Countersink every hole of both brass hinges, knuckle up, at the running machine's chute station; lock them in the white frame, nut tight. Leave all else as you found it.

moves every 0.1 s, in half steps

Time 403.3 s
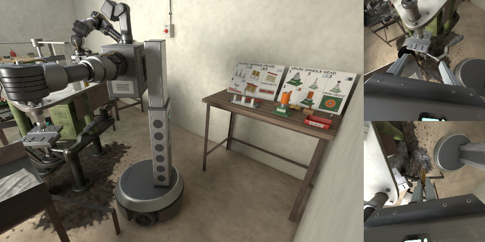C527 R333574572500600499600500494008e347489631 L310586470456563564590536526080e387537383

hold
hold
hold
hold
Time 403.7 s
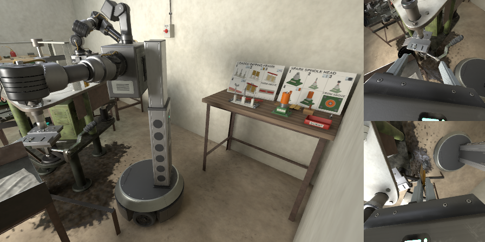C527 R333574572500600499600500494008e347489631 L310586470456563564590536526080e387537383

hold
hold
hold
hold
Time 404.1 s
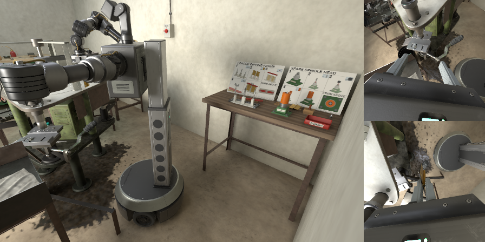C527 R333574572500600499600500494008e347489631 L310586470456563564590536526080e387537383

hold
hold
hold
hold
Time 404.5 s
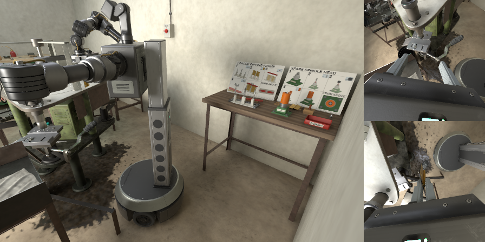C527 R333574572500600499600500494008e347489631 L310586470456563564590536526080e387537383

hold
hold
hold
hold
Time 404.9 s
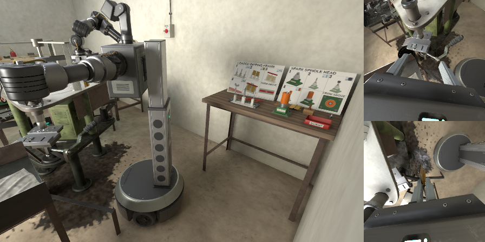C527 R333574572500600499600500494008e347489631 L310586470456563564590536526080e387537383

hold
hold
hold
hold
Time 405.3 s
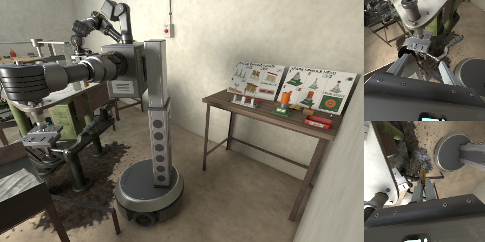C527 R333574572500600499600500494008e347489631 L310586470456563564590536526080e387537383

hold
hold
hold
hold
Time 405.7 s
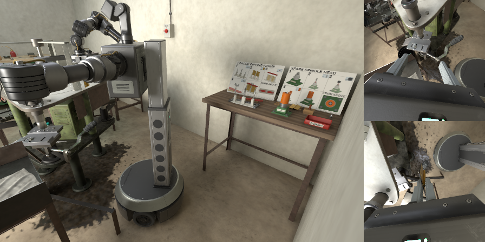C527 R333574572500600499600500494008e347489631 L310586470456563564590536526080e387537383

hold
hold
hold
hold
